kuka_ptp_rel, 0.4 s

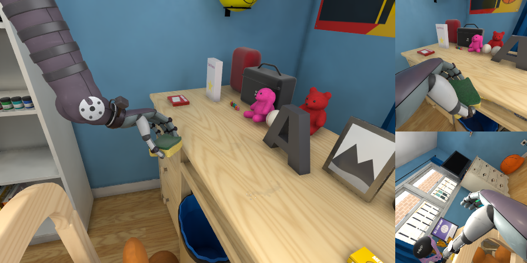R joints -82 84 -54 138 30 -82 137, 541 28 995, 55 82 15, 83 -56 1, 114, tips 15 -24 137, 21 109 141, 4 109 141, -13 110 136, -28 111 118. L joints 23 19 -24 132 28 -46 32, 368 623 812, 59 24 -77, 20 -97 -15, 71, tips 16 4 140, 21 -81 141, 4 -83 141, -12 -88 136, -28 -77 121. Torso joints 450. Camera 702 208 1146, -43 76 -49, 86 50 2

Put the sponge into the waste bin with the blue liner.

L: PTP_REL {A1 2.92, A2 2.03, A3 1.04, A4 1.60, A5 -5.59, A6 -3.07, A7 5.18}
L: GRIP(55.9)
